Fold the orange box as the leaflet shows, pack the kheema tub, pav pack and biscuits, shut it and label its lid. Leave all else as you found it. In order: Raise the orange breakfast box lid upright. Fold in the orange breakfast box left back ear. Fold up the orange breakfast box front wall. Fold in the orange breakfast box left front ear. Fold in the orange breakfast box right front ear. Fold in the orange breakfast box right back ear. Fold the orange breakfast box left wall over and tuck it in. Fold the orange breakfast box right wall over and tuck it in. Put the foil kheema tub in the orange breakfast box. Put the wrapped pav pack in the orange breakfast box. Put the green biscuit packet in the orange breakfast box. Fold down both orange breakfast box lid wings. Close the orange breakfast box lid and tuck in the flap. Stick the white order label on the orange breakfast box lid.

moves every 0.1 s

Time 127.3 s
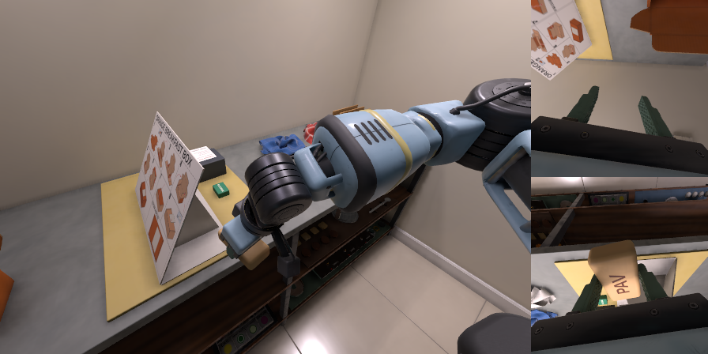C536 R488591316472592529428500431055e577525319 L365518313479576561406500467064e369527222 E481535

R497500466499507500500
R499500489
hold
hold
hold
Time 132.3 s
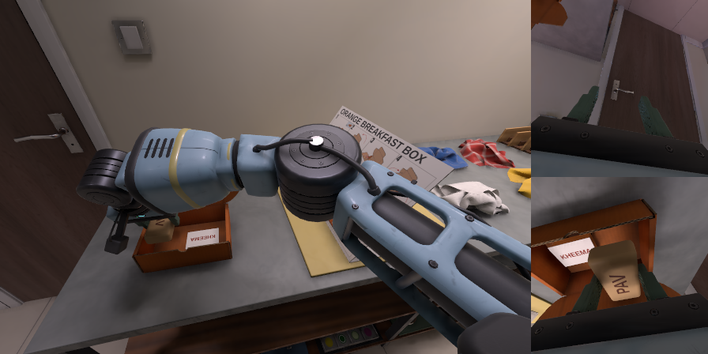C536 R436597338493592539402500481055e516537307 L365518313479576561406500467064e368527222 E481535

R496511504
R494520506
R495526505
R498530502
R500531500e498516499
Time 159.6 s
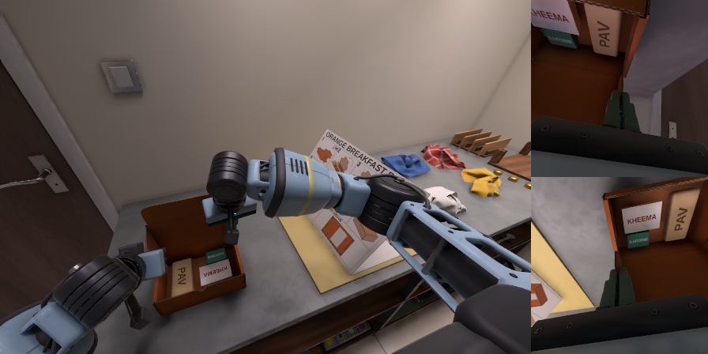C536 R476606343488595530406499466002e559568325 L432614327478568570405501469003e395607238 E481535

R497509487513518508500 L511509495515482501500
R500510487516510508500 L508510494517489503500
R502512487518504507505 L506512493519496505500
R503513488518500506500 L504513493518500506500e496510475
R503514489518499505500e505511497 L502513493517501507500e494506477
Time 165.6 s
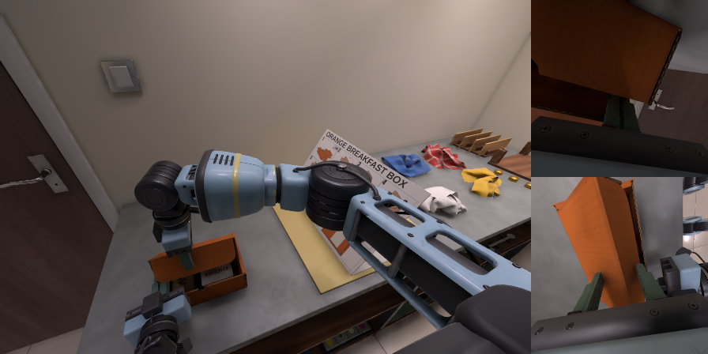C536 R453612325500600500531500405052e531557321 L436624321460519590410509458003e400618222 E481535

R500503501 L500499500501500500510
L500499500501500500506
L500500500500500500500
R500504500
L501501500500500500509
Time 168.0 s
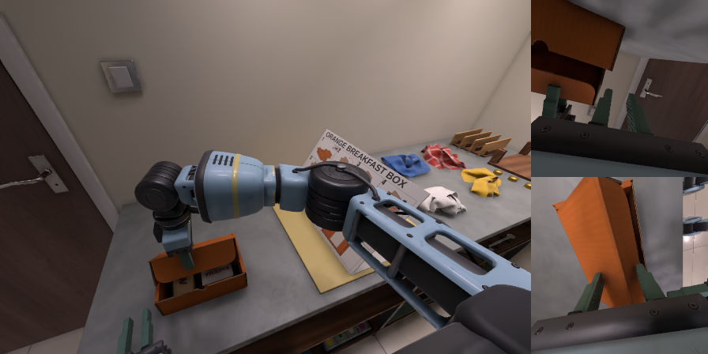C536 R453612326500600500531500405052e531557321 L435621297458513590410510457024e393616205 E481535

hold
R501508498506500502500
R502514495513500504500e511500505
R502516493516500506500e511500505
R502515494516500506500
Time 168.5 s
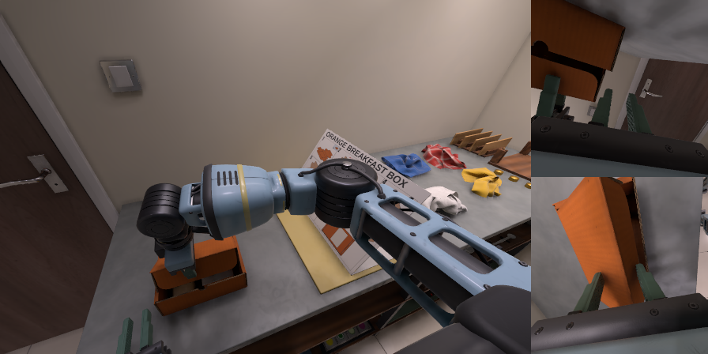C536 R454616323493598519531521407052e534557322 L435621297458513590410510457024e393616205 E481535

R502515495515500506500
R502515496514500505500
R501510498509500503500
hold
hold
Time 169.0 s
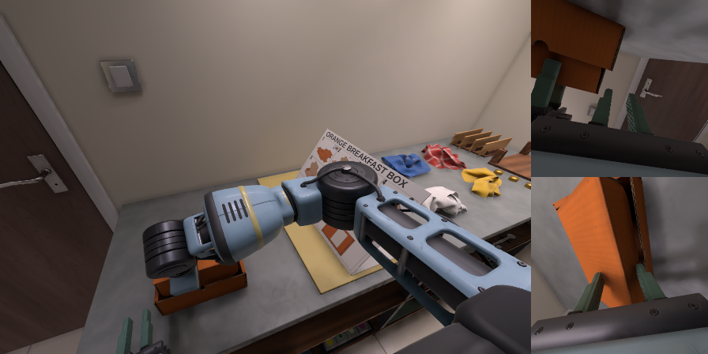C536 R455621321487593536529538412052e536559323 L435621297458513590410510457024e393616205 E481535

R500501500
R500501500499500499507
R501501498495499498500
R502502495490499496518
R503503494489499495500
R503503492490499496508
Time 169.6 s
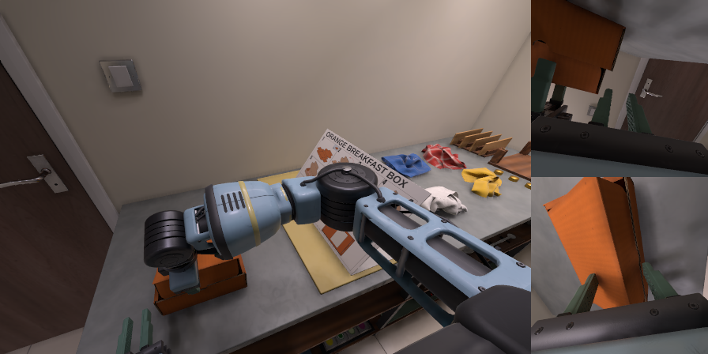C536 R455621320491596525532526409071e536559322 L435621297458513590410510457024e393616205 E481535

R503508490492499497500
R503511492495500498500
R502513493497500499500
R502514495498500499500
R502515497
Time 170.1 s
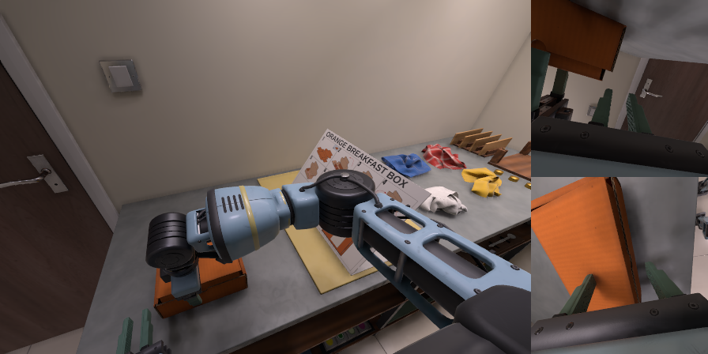C536 R457626316494598517533518407079e536563322 L435621297458514590410510457024e393616205 E481535

R501513498
R501508499
hold
hold
R502488494e501490502 L509495503504500501500
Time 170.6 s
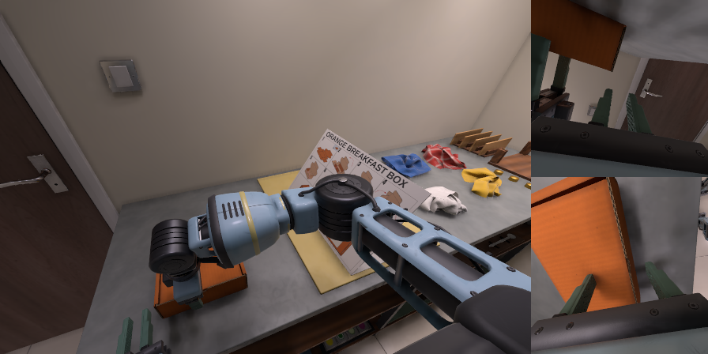C536 R457629316494598517533518407079e536565321 L435621297458513590410510457024e394616205 E481535

R504472489498501500496 L517491506507500502500
R502459491495503504500 L513493505505500502500
R500455496492507509491 L505498502
R494449508488511514500
R489446518484513517492
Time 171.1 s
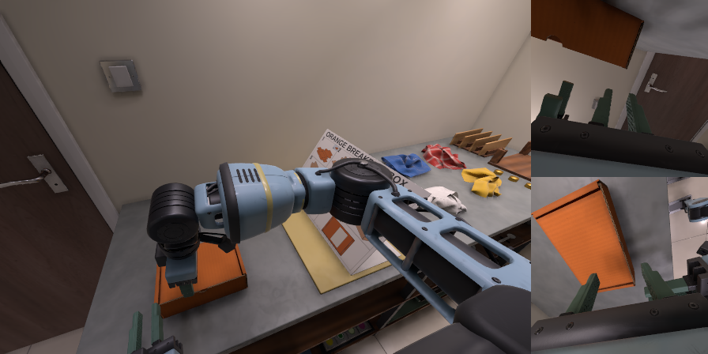C536 R457608314483598506522510403067e543557325 L440618299458506591410511458024e398619208 E481535

R488444524483514518500e521491505
R489443524483514518491e519491504
R494442521483514519500e521495503
R501445519483514519500e524500503
R511446516485511519497e530501503
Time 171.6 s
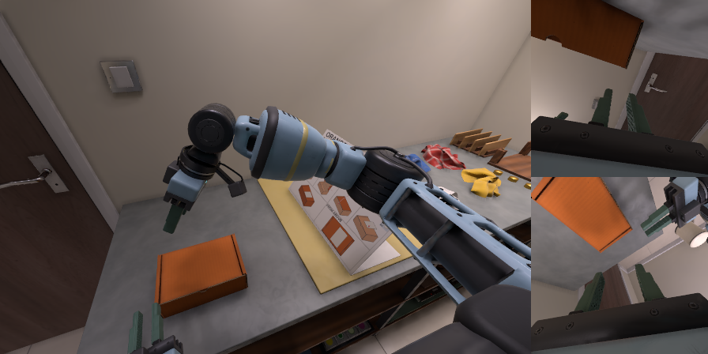C536 R453577326449585485497480402050e554554327 L440618299458506591410511458024e398619208 E481535

R519448513488507518494
R528448509490505519500
R534450506490505519497
R538451506490505519500
R539450506490505519497
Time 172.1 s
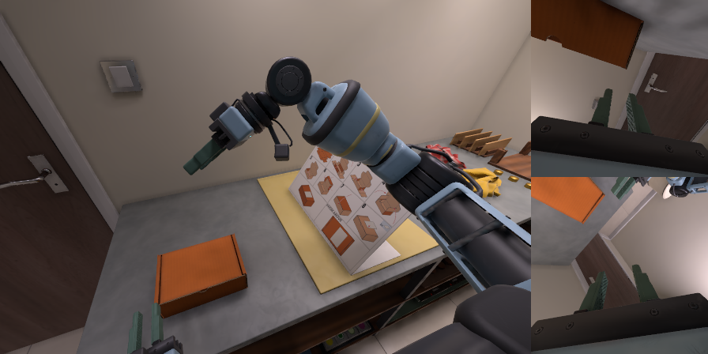C536 R469548331421557477497459409041e575558326 L440618299458507591410511458024e398619208 E481535

R539450505490505518500e539505491
R540450505490505518497
R540450506490505519500
R540450506490505519497
R540450507490505518500
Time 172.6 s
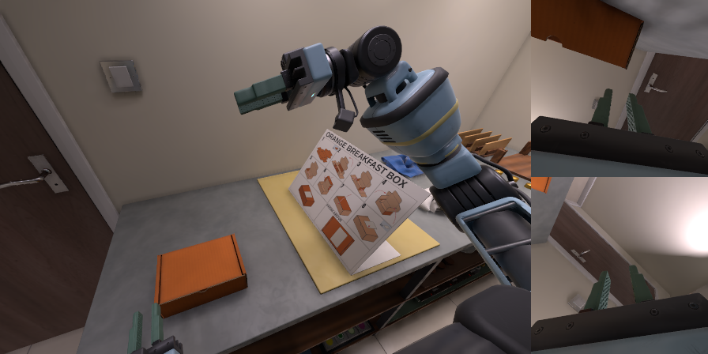C536 R491520335405522478505443418032e594561321 L440618299458507591410511458024e398619208 E481535

R541449507490505518497e523502489
R541449507490505519500e521501489
R542449507490505519497e518502490
R542449508491505519500e515501492
R540452507491505518500e513500493
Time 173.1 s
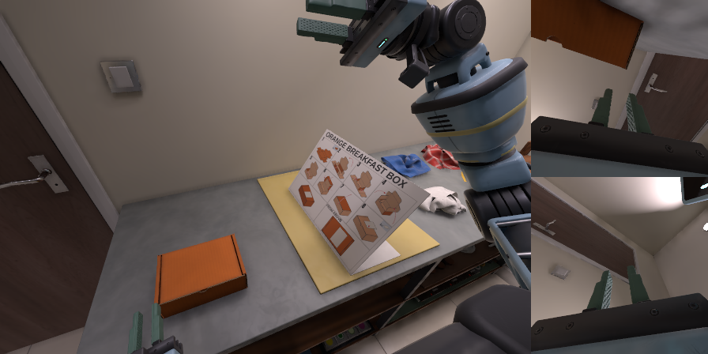C536 R514492339402484487520432429026e605561315 L440618299458507591410510458024e398619208 E481535

R525470504494503511500e507500496
Re502500498
R499500501500500501500
hold
R499501500
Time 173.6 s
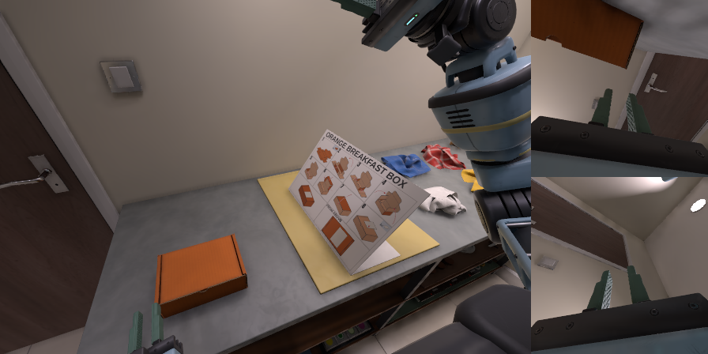C536 R521485340404474491525431432026e607562314 L440619299458507591410511458024e398619208 E481535

hold
L500499499
R499500499
hold
hold
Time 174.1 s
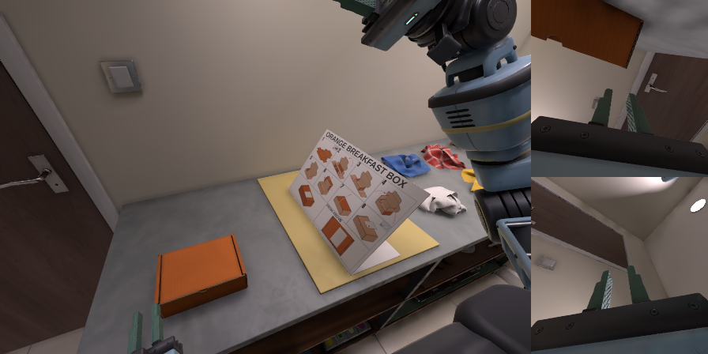C536 R520485340404474491525431432026e607562314 L440618299458507591410511458024e398619208 E481535

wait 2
B499499502
B497497504
B496494506
B494492508
B493490511
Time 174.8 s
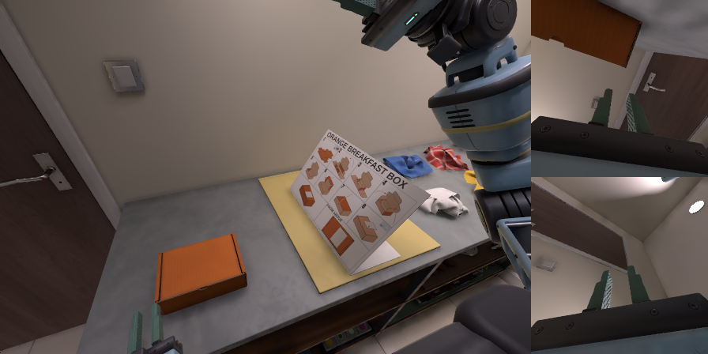C536 R520485340404474491525431432026e607562314 L440618299458507591410511458024e398619208 E481535

B492488513
B490486514
B489484516
B488483518
L501500500 B487481520
